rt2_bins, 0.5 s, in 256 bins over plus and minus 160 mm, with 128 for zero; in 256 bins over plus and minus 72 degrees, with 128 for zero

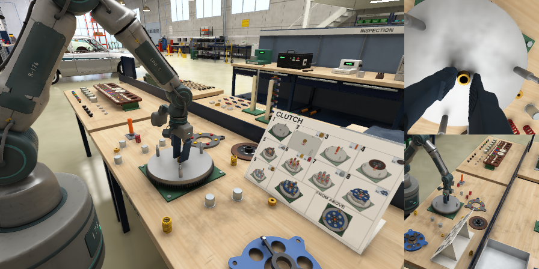R 472 158 73, -5 10 -99, -44 89 11, 26. Base. Camera 346 -558 494, 28 86 -42, 95 -31 -1

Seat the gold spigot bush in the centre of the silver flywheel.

0 133 118 131 118 123 128 181 128 128 128
